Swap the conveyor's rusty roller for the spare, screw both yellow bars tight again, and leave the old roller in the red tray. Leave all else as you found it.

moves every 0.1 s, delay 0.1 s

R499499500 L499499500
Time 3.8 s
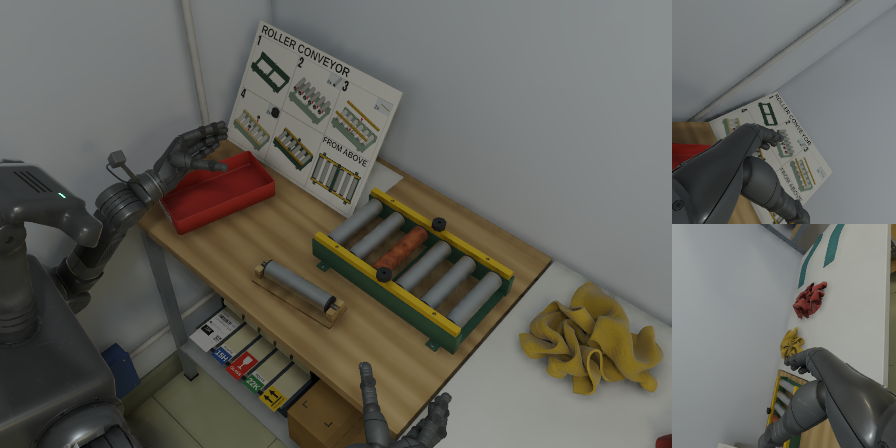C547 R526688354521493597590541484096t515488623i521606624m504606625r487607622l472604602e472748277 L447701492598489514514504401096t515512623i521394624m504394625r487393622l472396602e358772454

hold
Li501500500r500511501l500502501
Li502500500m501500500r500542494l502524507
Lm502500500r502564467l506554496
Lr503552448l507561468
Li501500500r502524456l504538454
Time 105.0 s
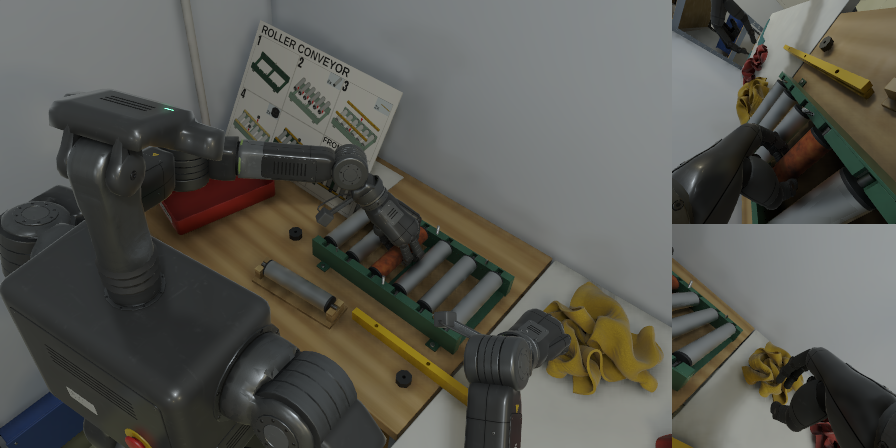C547 R582720388525596515564472572026t515526624i523567626m506567626r490540566l479539559e543716294 L536744461519596520426500567029t515475624i524431625m507430624r491460561l480461555e434688468

L499498500r499500497l500500498
L499494500
L499486500
L499477501r500499499l500499499
L498470500
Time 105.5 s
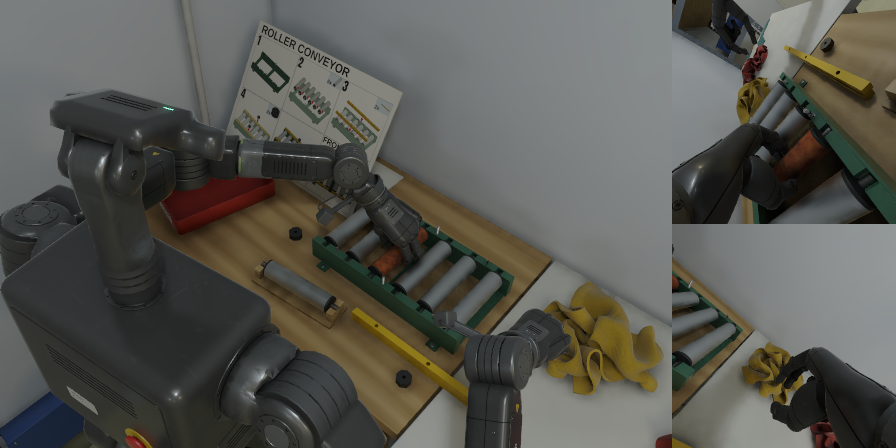C547 R582721389525596515564472572026t515526624i523567626m506567626r490540566l479539559e543716294 L536742461518596520426500567029t515475624i524431625m507431625r490460558l479460553e434687468

L496468500
L489469502500501500500i497517495r500499499l500499499
L480475504e483485511
L465483509501502501500e469488515
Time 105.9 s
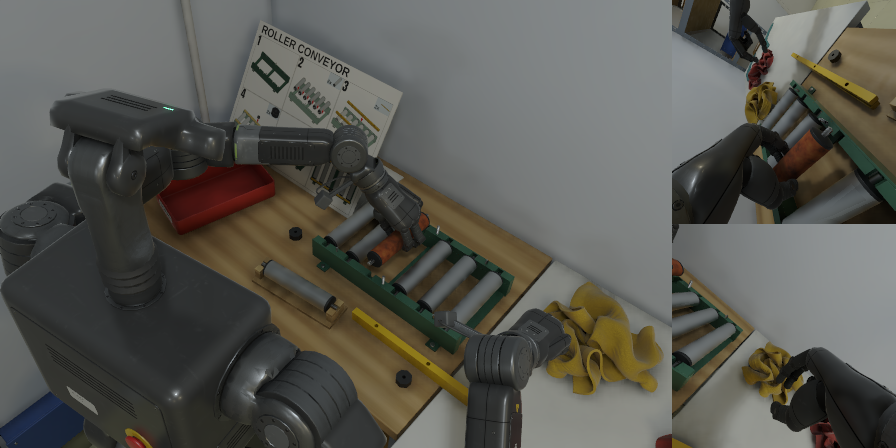C547 R582720389525596515564472572026t515526624i523567626m506567626r490540566l479539559e543716294 L535731461518596520426500568029t515475624i524431625m507431625r490459557l479459552e433682470

L453490511501503501500r500498499e459492516
L443494513502504502500
L440496513502504502500
L439498513502504502500
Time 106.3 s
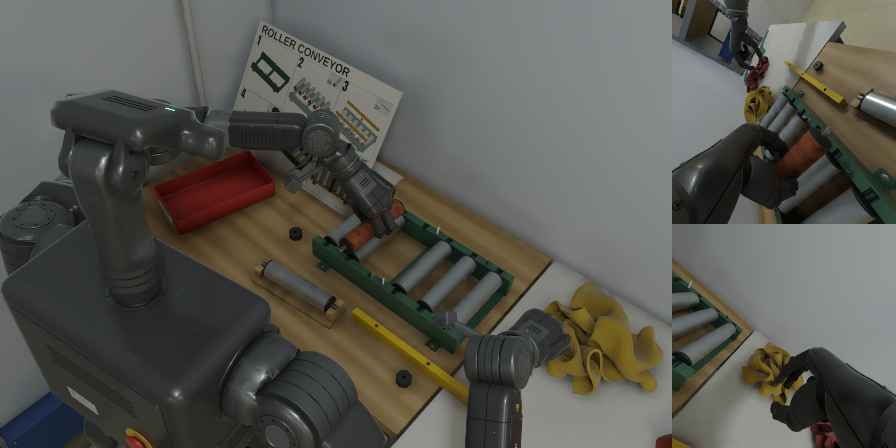C547 R582720389525596515564472572026t515526624i523567626m506567626r490540566l479539559e543716294 L519727465518596521429498570029t515475624i524431625m507431625r490457556l478459551e418679476

L439498514501504502500
L438497514501504502500e444495502
L439497515502504502500e446493499
L440498517502504502500e446495495
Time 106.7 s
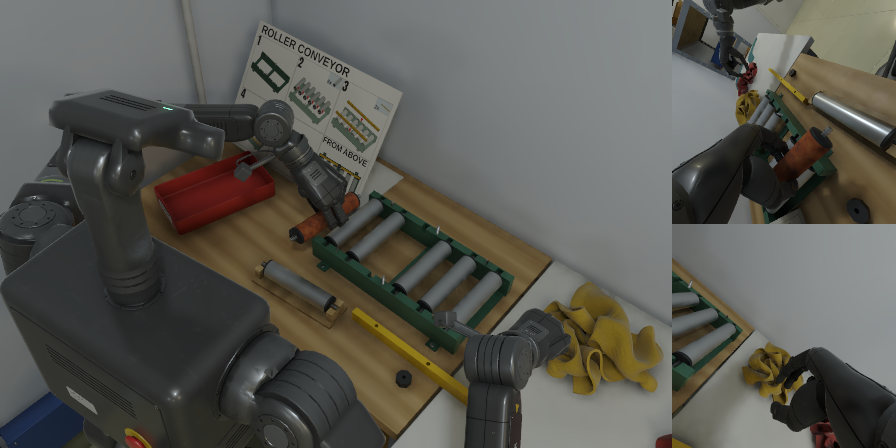C547 R582720389525596515564472572026t515526624i523567626m506567626r490540566l479539559e543716294 L496726470517596523432495574029t515475624i524431625m507431625r490457556l478459551e397679478

L441499520502504502500e450497492
L445500526502504502500e454497490
L448502532502504502500e461496490
L451503537502504502500e468496490
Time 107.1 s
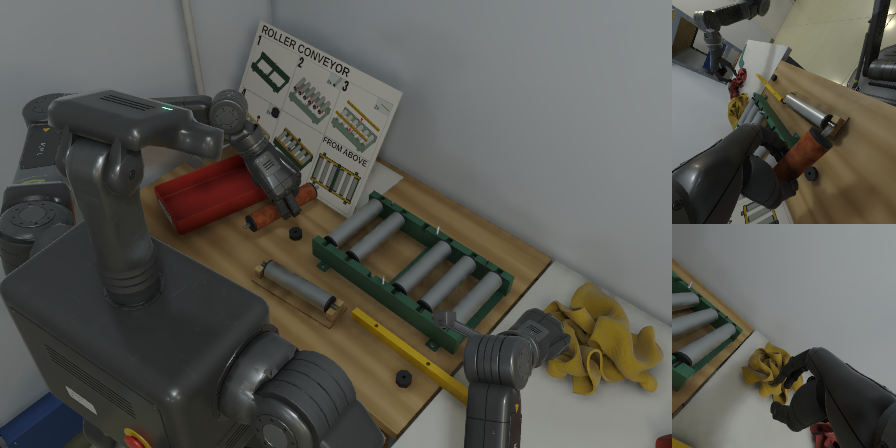C547 R582720389525596515564472572026t515526624i523567626m506567626r490540566l479539559e543716294 L474726477517595525436491577029t515475624i524431625m507431625r490457556l478459551e377677475

R500499500 L453503540502504502500e474496491
L454502541502505503500
L454503542502505503500
L455503542502504502500
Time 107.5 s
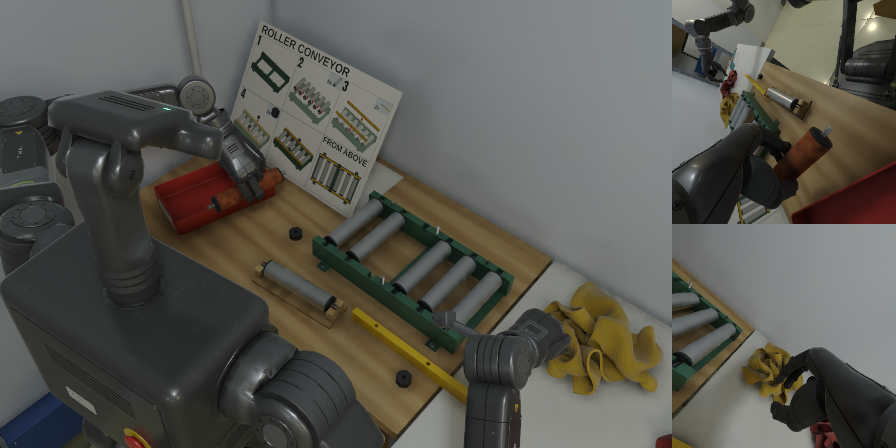C547 R582720389525596515564472572026t515526624i523567626m506567626r490540566l479539559e543716294 L456727491516595526441488580029t515475624i524431625m507431625r490457556l478459551e366675471

L457505539502504502500
L463506533502504502500
L471507525
L482508516
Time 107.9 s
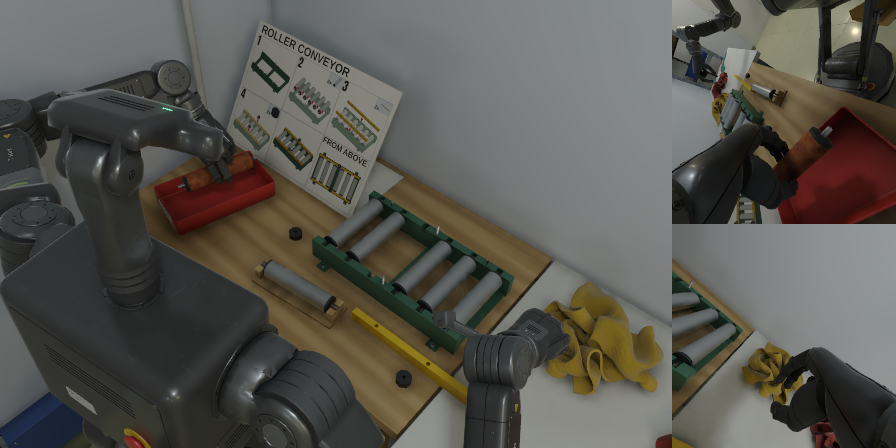C547 R582720389525596515564472572026t515526624i523567626m506567626r490540566l479539559e543716294 L439729506515595528446484583029t515475624i524431625m507431625r490457556l478459551e362676469

L491506508501501501500e500498500
L497503503
hold
hold
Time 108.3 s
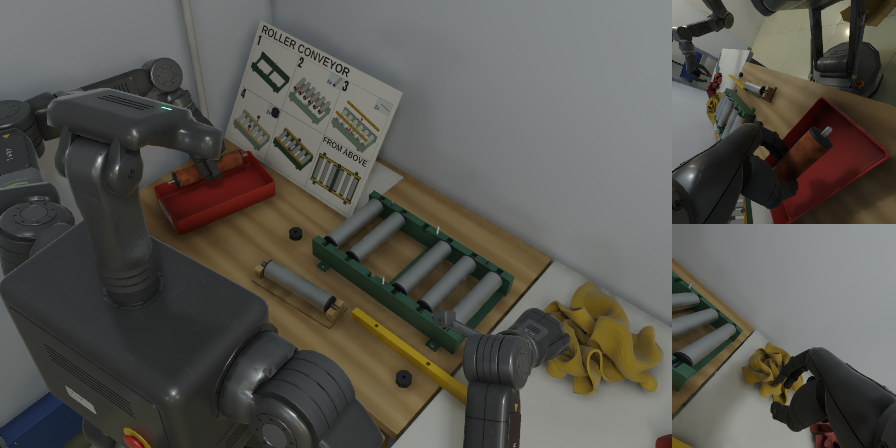C547 R582720389525596515564472572026t515526624i523567626m506567626r490540566l479539559e543716294 L434732511514595528448483584029t515475624i524431625m507431625r490457556l478459551e361675468

hold
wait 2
L501499499
L502499499
hold
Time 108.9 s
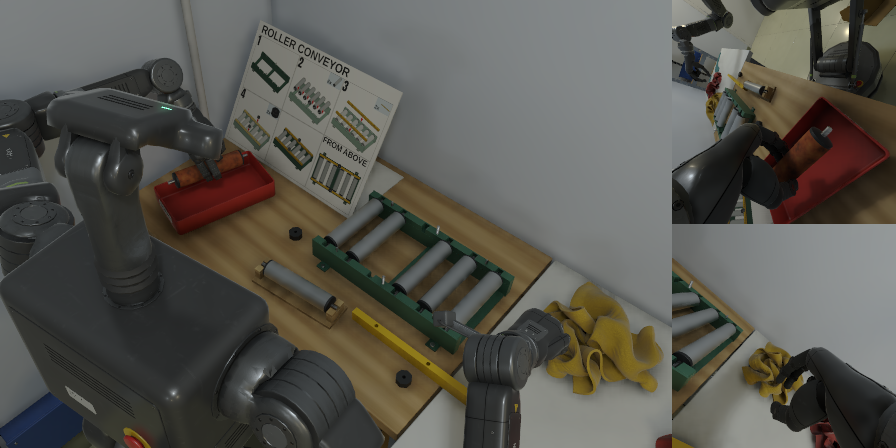C547 R582720389525596515564472572026t515526624i523567626m506567626r490540566l479539559e543716294 L434732510514595529448483584029t515475624i524431625m507431625r490457556l478459551e361675468

L501499500
Lt505466487i498516495m498515494r499500500
hold
hold
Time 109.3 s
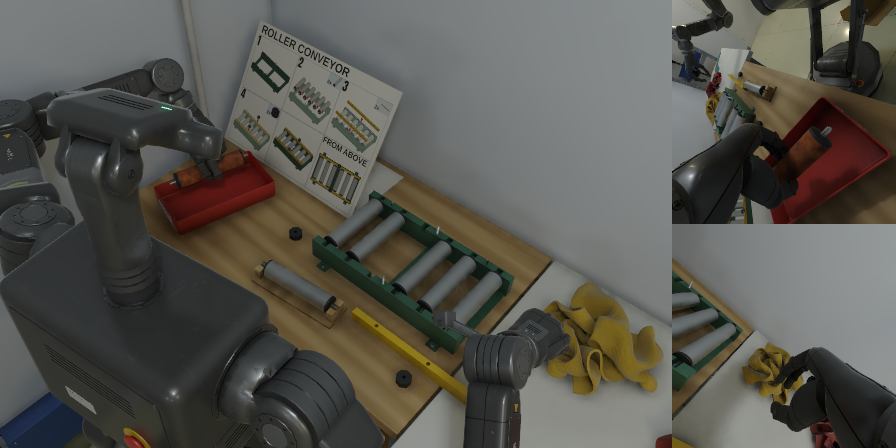C547 R582720389525596515564472572026t515526624i523567626m506567626r490540566l479539559e543716294 L435732510514595529448483584029t516475624i523431625m506431625r490457556l478459551e362676469

L500501500
L500505500
L500510501500499500500t502467487i499518495
L500514501
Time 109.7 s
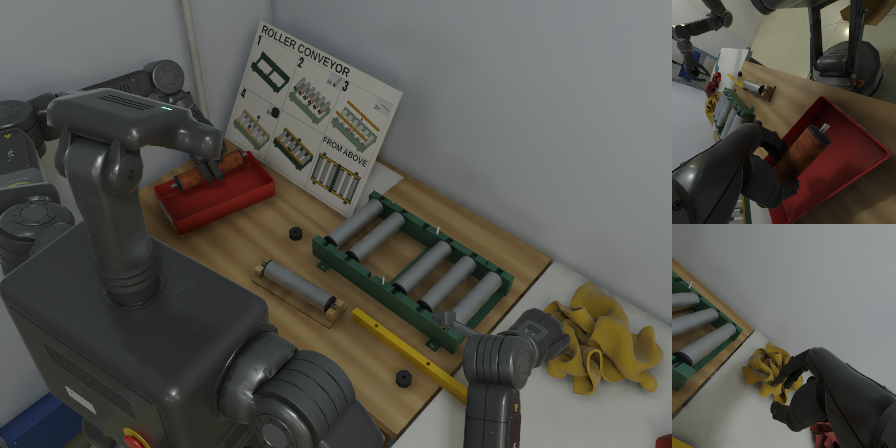C547 R582720389525596515564472572026t515526624i523567626m506567626r490540566l479539559e543716294 L435734511514595528448483583029t517475624i523430625m505431625r490457556l478459551e362676469

L500517502
L500519501
L500520500
L500519500
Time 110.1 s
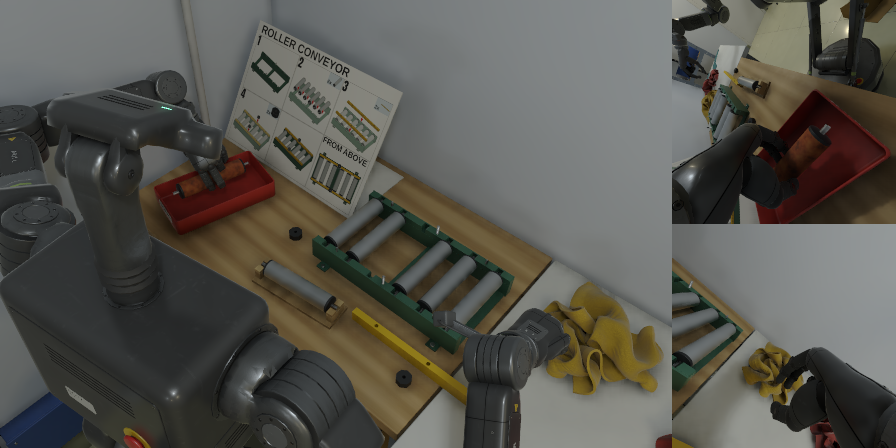C547 R582720389525596515564472572026t515526624i523567626m506567626r490540566l479539559e543716294 L435740511514595529447483583029t517475624i524430625m505431625r490457556l478459551e363678469

L500517499
L500514500
L500510499t501467487
L500506500
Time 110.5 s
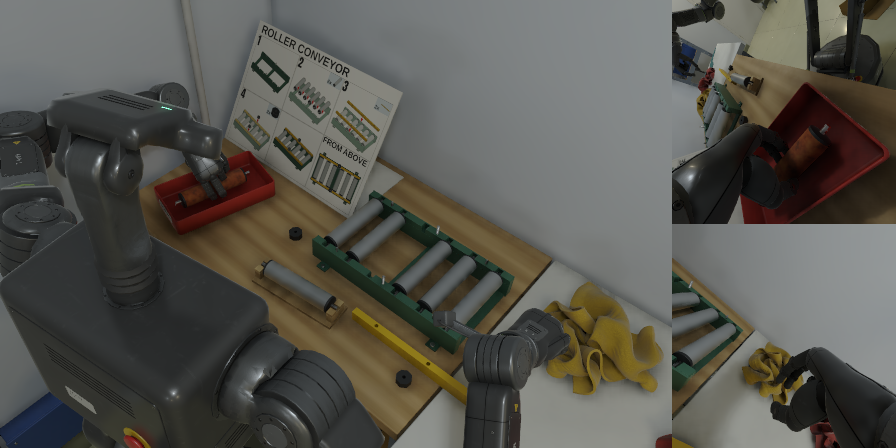C547 R582720389525596515564472572026t515526624i523567626m506567626r490540566l479539559e543716294 L435747511514595529447483583029t517475624i524430625m505431625r490457556l478459551e364681469

hold
L500501500
hold
hold
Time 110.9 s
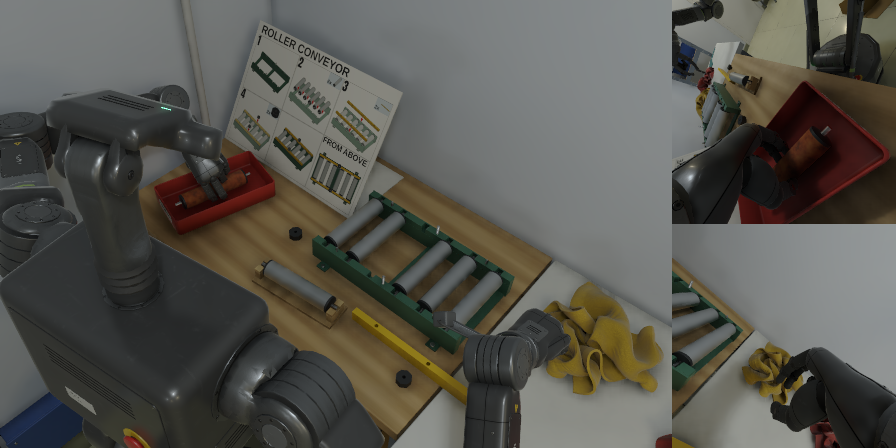C547 R582720388525596515564472572026t515526624i523567626m506567626r490540566l479539559e543716294 L435748511514595529447483583029t516475624i524431625m505431624r490457556l478459551e364682469

Lt501483495i499509498m501508498
L500501500500499500500t501500500i500500501m500501500
Lt500501500i500499500m500499500
Lt500501500i500498500m499498500
Lt500501500i500498500m500498500
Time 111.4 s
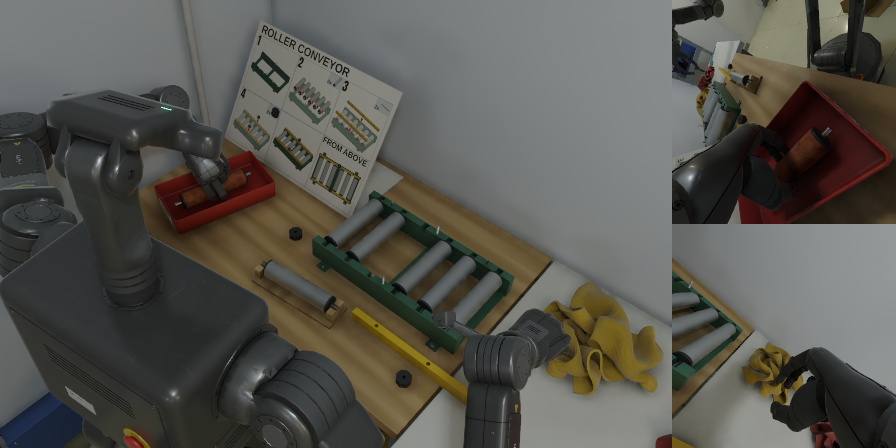C547 R582720388525596515564472572026t515526624i523567626m506567626r490540566l479539559e543716294 L435748511514595529446483583033t515478624i524429626m505430625r490457556l478459551e364682469

Lt500501500i500497500m500497500
L499497499t500504500i500496500m500495500r500501504l500501501
L499492497m501496500l501502505
L497483495500501500500t500502500i499497499m501499500r500502507l500501504
